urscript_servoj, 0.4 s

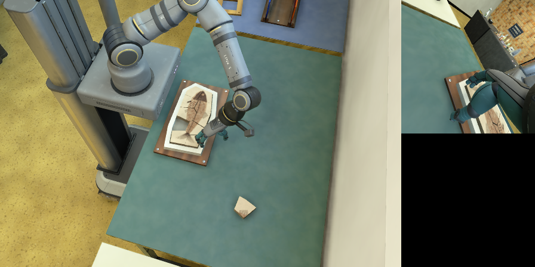R joints -37 57 -61 104 26 71 118, 384 -128 74, 6 4 -100, -88 -47 -7, 67, tips 12 0 105, 20 79 106, 5 79 105. Torso joints 568. Base. Camera 483 -627 1025, -13 47 -87, 96 27 0
servoj([-0.6420, 0.9962, -1.0649, 1.8100, 0.4464, 1.2342, 2.0532])
rq_move(44)
set_thumb([0.012, 0.000, 0.105])
set_index([0.020, 0.079, 0.106])
set_middle([0.005, 0.079, 0.105])
set_torso([0.568])
set_base([0.000, 0.000, 0.0000])

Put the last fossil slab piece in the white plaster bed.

servoj([-0.2818, 1.1844, -0.9879, 1.3243, 0.3389, 1.1852, 1.7472])
rq_move(46)
set_thumb([0.013, 0.000, 0.105])
set_middle([0.006, 0.079, 0.105])
set_base([0.000, 0.000, -0.0001])
